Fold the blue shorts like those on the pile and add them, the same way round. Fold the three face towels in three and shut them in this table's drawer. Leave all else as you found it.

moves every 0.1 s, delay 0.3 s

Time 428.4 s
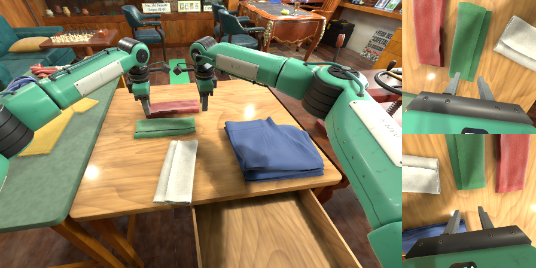C543 R500604405499600507483493598043e573552337 L448604396499600507517507402043e398560312 E492542

B533506499
B528505500
B523504500
B518503500
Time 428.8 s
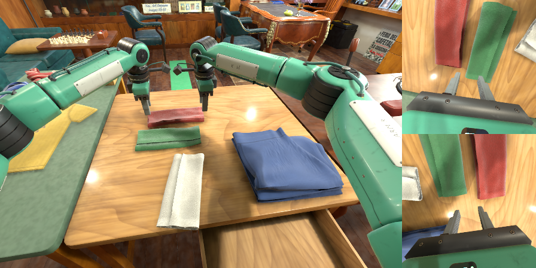C543 R500604405499600507483493598043e572552340 L448604396499600507517507402043e397560314 E492542

B512502500
B506501500
hold
hold
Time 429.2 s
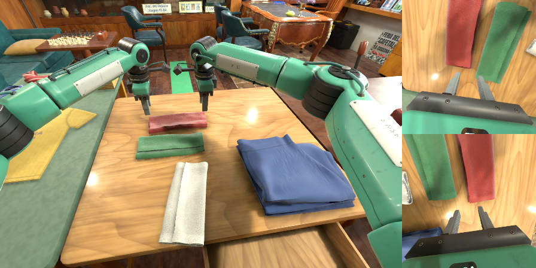C543 R500604405499600507483493598043e572552339 L448604396499600507517507402043e397560314 E492542

hold
hold
hold
hold
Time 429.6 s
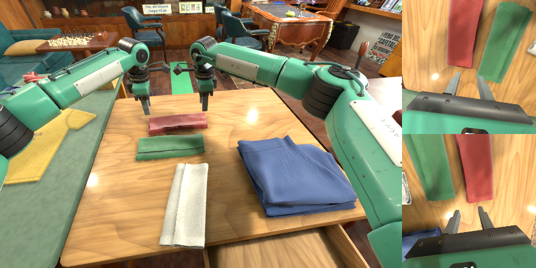C543 R500603405499600507483493598043e572552340 L448604396499600507517507402043e397560315 E492542

hold
R500503500501500500500 L501504499501499500500
R499509501502500500497 L502510500502499500497
R498516502503500501500 L503517501503499500500
R498519503504501501500 L503521501503498500500
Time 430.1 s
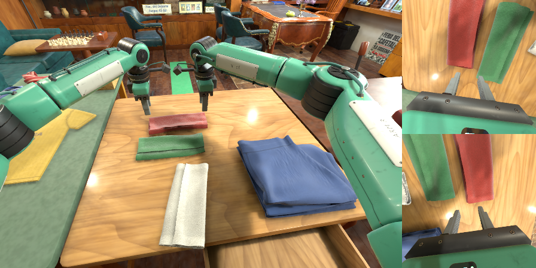C543 R500604405499600507483493598043e572552340 L448604396499600508517508402043e397560315 E492542

R498521503504501501500 L502523501503497501500
R498521501503500501500 L502523501503498501500
R499522500502500500500 L501524500
R499521500501500500497 L501523500501500500500
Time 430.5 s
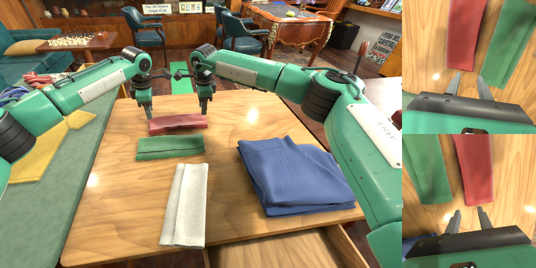C543 R500611407498599512484488598040e573556340 L449612397499599511520511403040e396565314 E492542

R499517500 L500519500
R500513499 L500512500
R501506499 L500506499
hold
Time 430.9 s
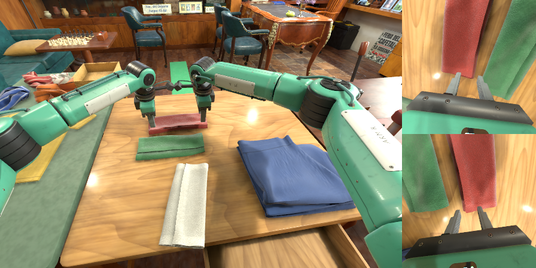C543 R499622408498599514484486598037e572561340 L450623397498599514521514403040e397570314 E492542

hold
hold
hold
hold
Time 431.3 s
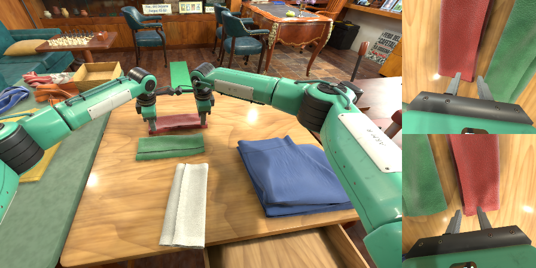C543 R499623408498599514484486598037e572562340 L450625397498599514521514403040e397571314 E492542

R500501499 L501500499
R499503499 L501502499
R499505498 L501506499
R500507498 L500507499
R501508499 L500508499
R500507499 L501507499
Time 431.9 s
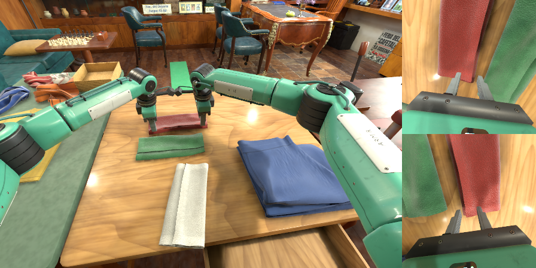C543 R499625408498599514484486598037e572563340 L450627398498599514521514403040e397572314 E492542

R500505499 L501506499
R500504499500501500500 L501504499
L500502499
hold
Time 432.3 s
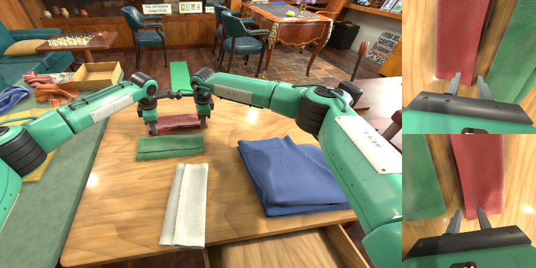C543 R499629408498599514484486598037e572564340 L450630398498599514521514403040e397574314 E492542

hold
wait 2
R500501499 L500501499
R500502499 L500502499
R500503500 L500503499500499500500
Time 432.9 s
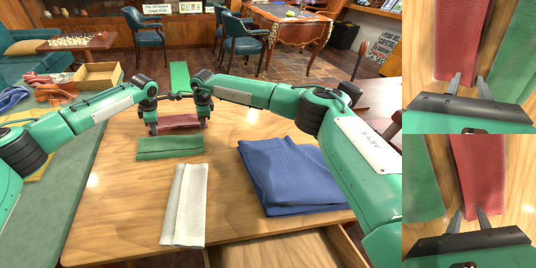C543 R499629408498599514485486598037e572565340 L450631398498599514521514403040e397574314 E492542

R500502500 L500502500
R500503499 L500502500
L500503500
L500503499
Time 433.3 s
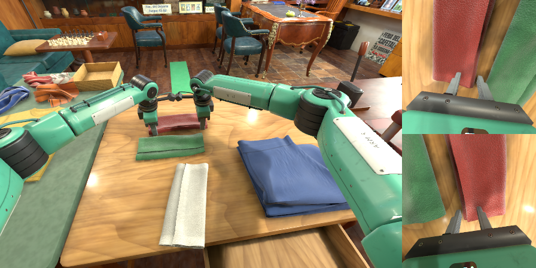C543 R498630408498599514485486598037e571565340 L450632398498599514522514403040e398575314 E492542

R500501500 L500502499
R500502500
L500502499
R501502499
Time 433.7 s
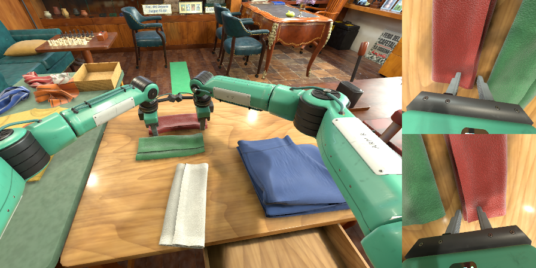C542 R498631408498599514485486598037e571566341 L450633398498599514522514403040e398576314 E492542

R501502498499500500496 L500502499500500500496
R501502497 L500502498
R501503497 L500502496500500500496
R501503496500500500496 L500503495
R501503495 L501503495499500500496
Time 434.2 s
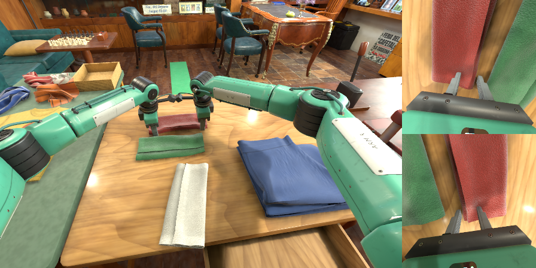C542 R499631408498599514485486598034e571566341 L450633398498599515522515404036e398576314 E492542

R501503495499500499496 L501503495
R501503495 L501504495499500500496
R501503494499500500496 L500504495
R501504494 L500504495499500500496
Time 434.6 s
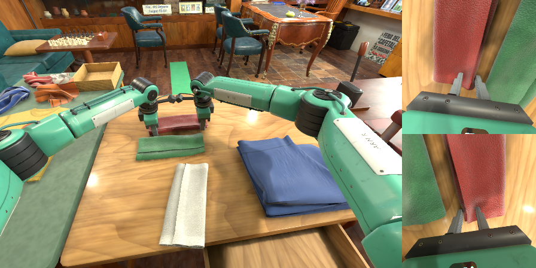C542 R499631407498599515485485598027e572566341 L450633397498599515522515404030e397576314 E492542

R501504495499500500496 L500505495
R501504495 L500505495498500500496
R501504495499499499496 L500504494
R501504495 L500505495499500500496
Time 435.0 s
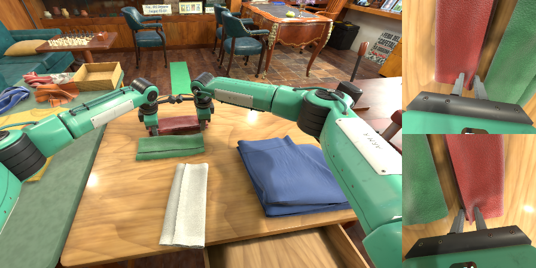C542 R499631406498599515485485598021e573566340 L450633396498599516522516404024e396576313 E492542

R501504496498500500496 L500504496
R501503497 L500504497498500500496
R501504498499500499496
R501503498499500499500 L500504497499500500496
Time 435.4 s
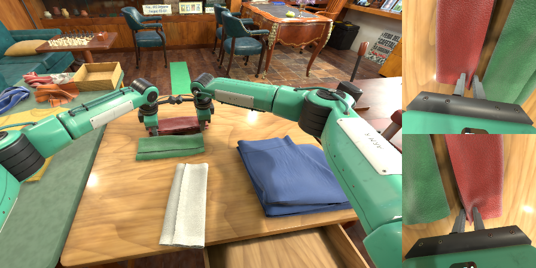C542 R499631405498599515484485598016e574566340 L451633395498599516522516404018e395576313 E492542

R501503498499500500496
L499504498
R501504498499500500497
L499504498498500500496
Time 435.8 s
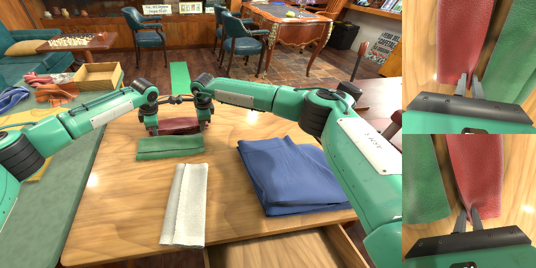C542 R499631405498599514484485598012e574566340 L451633395498599515521516404014e395576313 E492542

hold
L500504498499500500506
R501501499499500499497 L499501498
R501496499 L499496498499501500500
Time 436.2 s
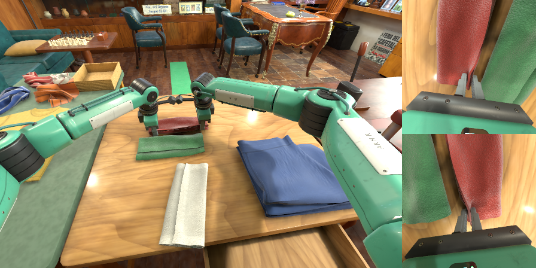C542 R499631405497599514484485598011e574566340 L451633395498599515521515403013e395576313 E492542

R500488501 L498488500498502500506
R500479502 L498479502499503501500
R500474504499499499497 L498474504500503501506
R500473505500500500500 L498472505
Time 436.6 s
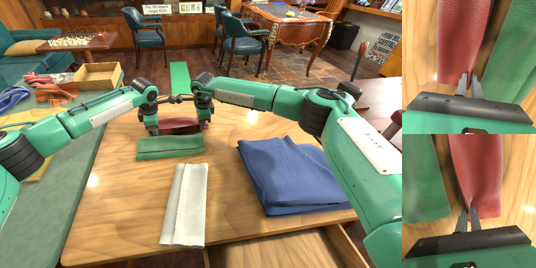C543 R499630405498599514484486598009e574564340 L451631395498599514520514403010e395575313 E492542

R499473505 L498473506500500500506
R500473506 L499473506501500500500
R500473505501500500500 L499473505
R500473502502501500500 L499473502501501501500
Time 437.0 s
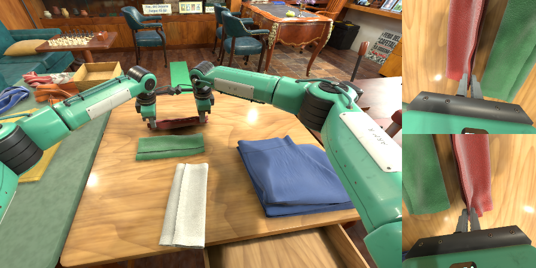C543 R499619407498599513484487598007e572559340 L450621397498599513517514402008e397570314 E492542

R501472499 L500473499501501501500e502485501
R502473496 L501473496502501501500e499484500
R503473493502501500500 L501473494
R504475491 L502474492501501500500
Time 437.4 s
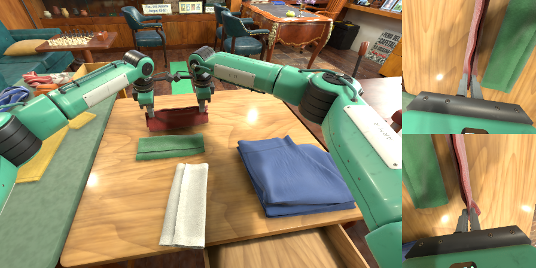C543 R498606408498599515485485598007e572554340 L450608399498599515516515402008e398564315 E492542

R504475488502501500500 L503476489502501500500
R505477485502501500500 L504478486
R506480482502500500500 L505481483
R508484479 L506484480501500501500
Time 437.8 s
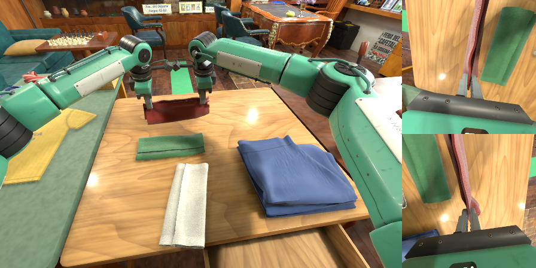C543 R499597406498599517485483598007e576548339 L450599397498599517515517403008e395558314 E492542

R508488477501500500500 L507488477502500501500
R509490476 L508490476
R509492475501500500500 L508492475501500500500
R509493475501500500500 L509493475
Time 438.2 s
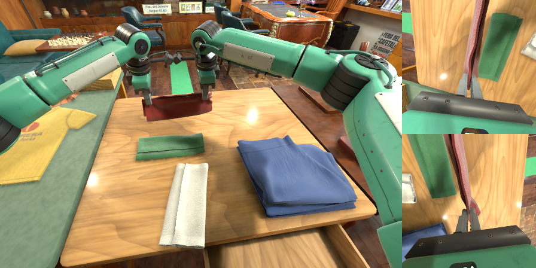C543 R502589398498598519486481597007e583544337 L453591390497598519515520403008e392556312 E492542

R508495477501500500500 L507495477e493498496
R506497482 L506497481
R504498488 L504499488501500500500
L501500494
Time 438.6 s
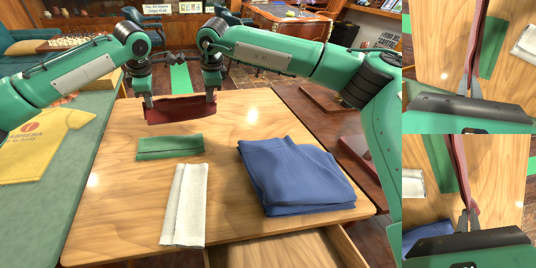C543 R506586388498598521486479597007e591543335 L456588379497598521515521403008e388556310 E492542

hold
L499499499
hold
hold
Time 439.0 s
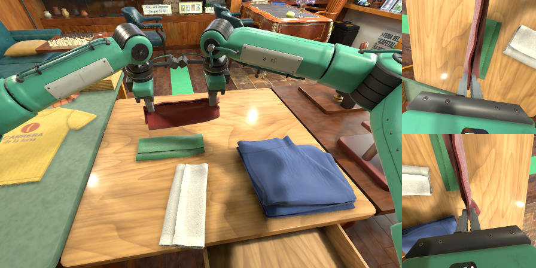C543 R507586384498598521486479597007e593543334 L458588375497598522515522404008e387556310 E492542

hold
hold
R500499499501501500500
hold
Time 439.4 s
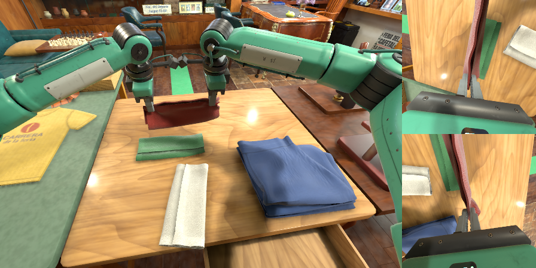C543 R507586384498598521485479597007e593543334 L458588375497598522515522404008e387556310 E492542

hold
hold
hold
hold
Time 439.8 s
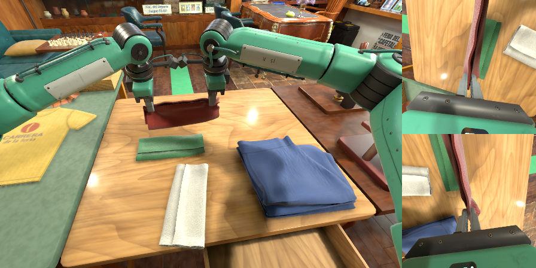C543 R507586384498598521486479597007e593543334 L458588375497598522515522404008e387556310 E492542

hold
B498499500
B493495500
B485489500
B475483500
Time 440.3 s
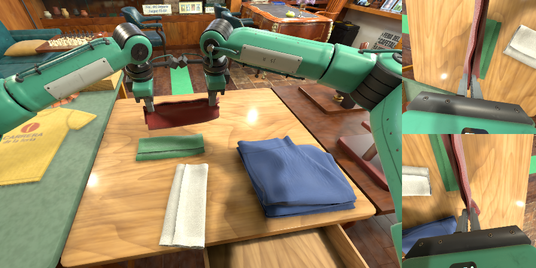C543 R507586384498598521486479597007e593543334 L458588375497598522515522404008e387556310 E492542

B467478500
L502497497500500501500 B460473500
B454469500
B449466501
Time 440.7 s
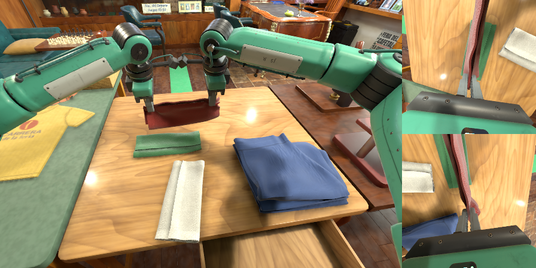C543 R507586384498598521486479597007e594543334 L458588375498598522515522404008e387556309 E492542

B446464501
L500499499 B445463500
B444462500
B445463500
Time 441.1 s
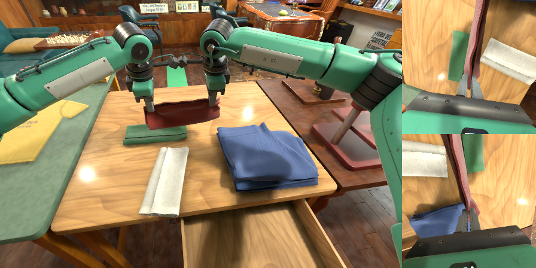C543 R507586384498598521486479597007e596543331 L458588375497598521515521403008e390556307 E492542

B448465500
B452467500
B457471500
B464476500
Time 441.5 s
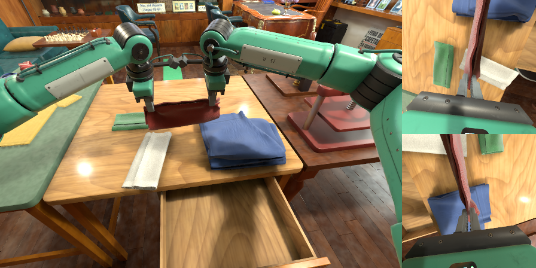C542 R507586385498598521486479597007e593543335 L458588376497598521515522403008e387556310 E492542

B471481500
B480486500
B489492500
hold
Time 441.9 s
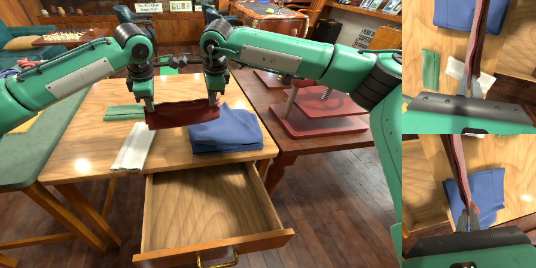C542 R507586385497598521486478597007e592543335 L458588376497598521515522403008e387556311 E492542

hold
hold
hold
hold
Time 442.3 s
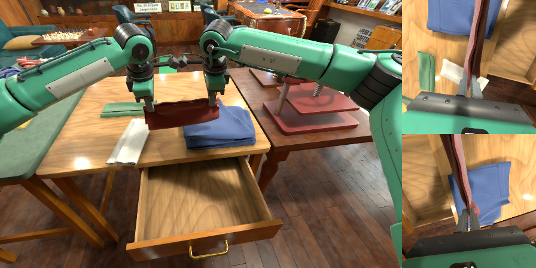C542 R507587385498598521486479597007e592543335 L458588376497598521515521403008e387556310 E492542

hold
hold
hold
hold
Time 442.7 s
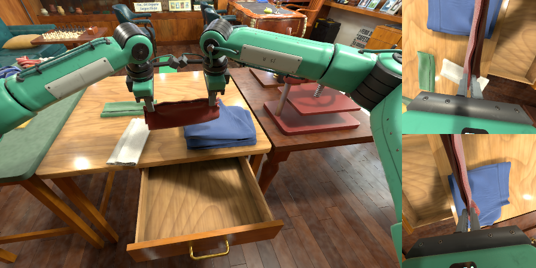C542 R507586384498598521486479597007e593543334 L458588376497598521515522403008e387556310 E492542

R503499493e502506499 L503499493
R507499487e510507496 L507499487
R512500481501500500500e516505494 L511500481501500500500
R514501477e520500492 L514501477
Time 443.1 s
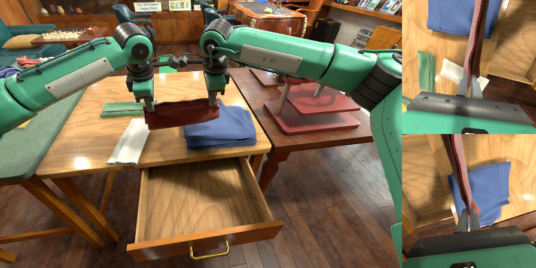C543 R507586384498598521486479597007e594544334 L458588375497598521515521403008e387556310 E492542

R515504475501499501500e520504492 L515505475501500501500
R514506476502499501500e521505491 L514507476501500501500
R513510477 L513510477502500500500
R511513477501500500500 L511513477
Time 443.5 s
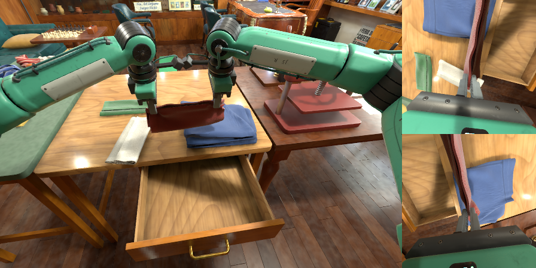C543 R512585376497597522486477596007e602543331 L463587367497597522515523404008e387556310 E492542

R509518480501500500500 L509517480501500500500
R508521484501500500500 L508521483501500501500
R506523487501500500500 L507524486
R505525488502500500500 L505526489501500500500
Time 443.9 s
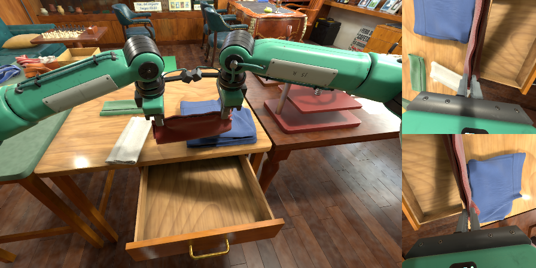C542 R518591366496597525486475596007e610546327 L469593357497597525515525404008e387559310 E492542

R504526491 L503527491502500500500
R503527493502499500500 L502527493
R501527496502499500500 L501528496502500500500
R501528498503500501500 L501528498503500500500
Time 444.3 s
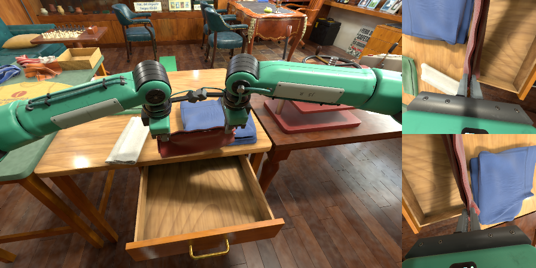C542 R520601361496596526485473595007e613551326 L471603353496596526515527405008e386565310 E492542

R500528499503500501500e501512500 L500528499503500501500e499512498
R500528498503500500500 L500528499503500501500
R500527499503500500500 L500527500503500500500
R500527499503500501500 L499528500503500500500
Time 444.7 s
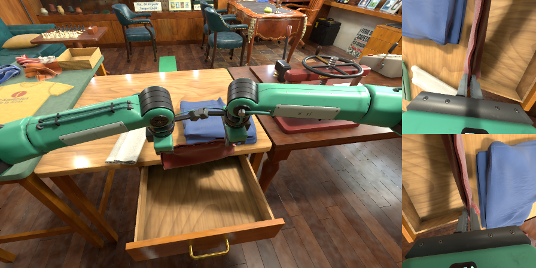C542 R521613360495595529485470594007e615557325 L472615351496596529515530406008e386572309 E492542

R500527500503500501500 L499528500503500501500
R500528501503500500500 L499528501503500501500
R500528503503500500500 L499527503
R499526505 L499526505502500500500
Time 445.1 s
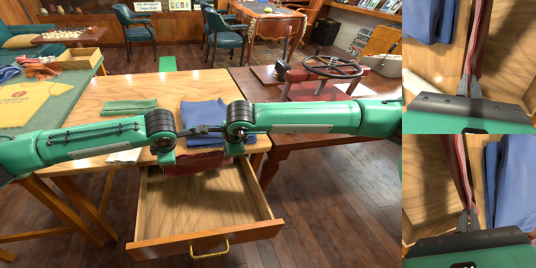C542 R521626361494594533485467593007e615563325 L472628352495594533515533407008e386578307 E492542

R499520505502500500500 L499521505502500500500
R499515504502500500500 L498515504502500500500
L499507502
R500501500
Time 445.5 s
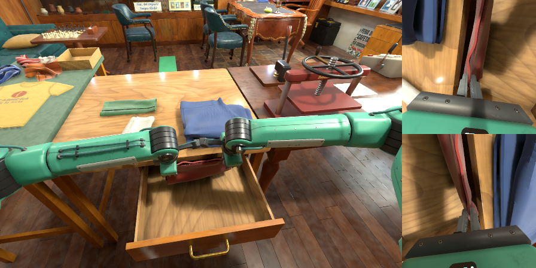C543 R521639363495593536485464592007e613569326 L472641354494593536514536408008e386584306 E492542

hold
R500499499
hold
hold
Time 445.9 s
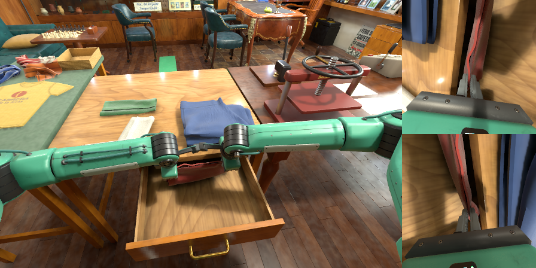C542 R520641364494593537486463592007e613571326 L472643354495593537514537408008e386585306 E492542

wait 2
R500501501 L499501500
R500504502 L499504502
R500508503e496502502 L499509503
R500511503e498504501 L499511503500500501500
R500511499e499506500 L499511499
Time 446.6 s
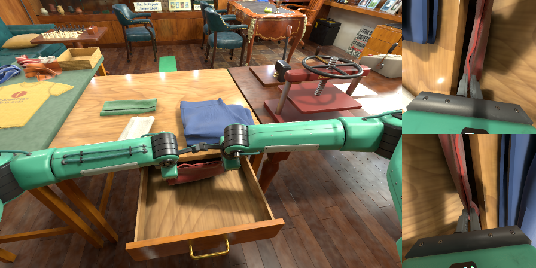C542 R520642364494593537485463592007e613571326 L471644355495593537514537408008e387586306 E492542

R500511494499500500500e499505500 L500511494499500500500
R501510490498500500500 L500510490498500500500
R501509489498500500500 L501509488497500500500
R502508488498500499500 L501508487497500500500
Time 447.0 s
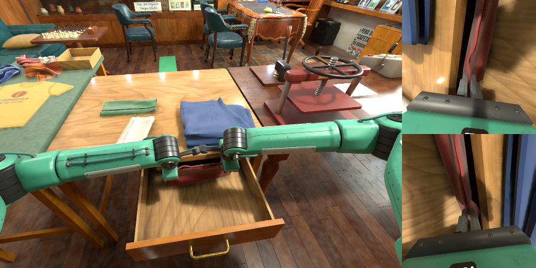C543 R520647364494593536486464592007e612573326 L471649355494593536514536408008e387588305 E492542

R502507487497500499500 L501507487497500499500
R502506486497500500500 L501507487e499502499
R502506486497500500500 L501507486497499500500
R502506487497500499500 L502506486497500500500
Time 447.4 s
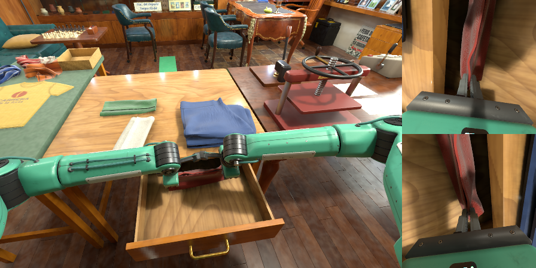C542 R521651360495594533485467593007e612575325 L472653351494594533514533407008e387591304 E492542

R502506487497500499500 L502507486496500500500
R502507486497500499500 L501507487496500499506
R502507486496500499500 L501507487496500499500
R502506486496500499500 L501506486496500499500
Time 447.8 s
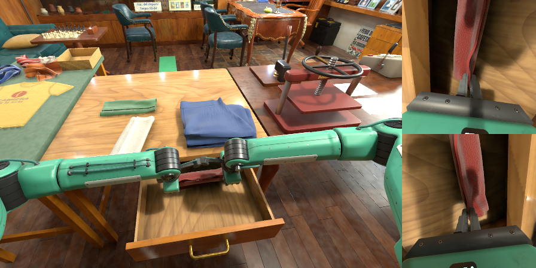C542 R522654355495596528485471595007e613576325 L473655345495596529515529405008e387592304 E492542

R501506486496500500500 L502507486496500500500
R501507486495500500500 L502507486495500500500
R502507487494500499500 L502507487494500499500
R501505489495500499500 L501506489495500499500
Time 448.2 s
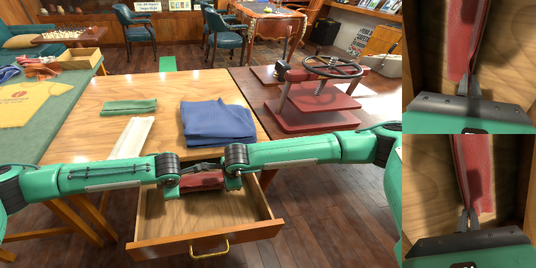C542 R523657349496597523485477596006e614578324 L474659340496597523515523404007e387594303 E492542

R500504492496500499500 L500505492496500499500
R500502495497500499500 L500503494
L500502497498500500500
hold
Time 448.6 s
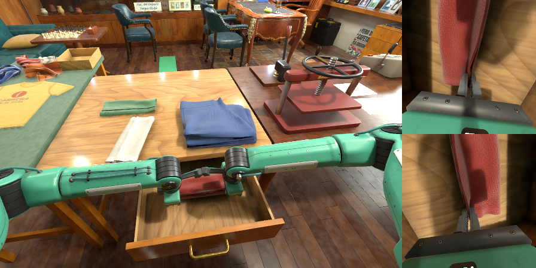C542 R523660344497599516485484597006e613579324 L474661335497599516515517403007e387596302 E492542

hold
R501500496499500500510 L500501495499500500510
R502500492499500500538e501497500 L500501492499500499537
R502498488 L501500489499500499500
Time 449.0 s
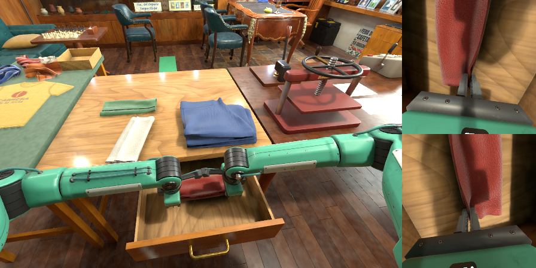C542 R523660344498599515485485598006e613579324 L474662334497599515515515402008e387596303 E492542

R501494487499500500511 L502496487499500499508
R502491488498500499500 L502492487498500499500
R501487490497500499500 L501488490497500500500
R500485493497500500500 L500485493496500500500
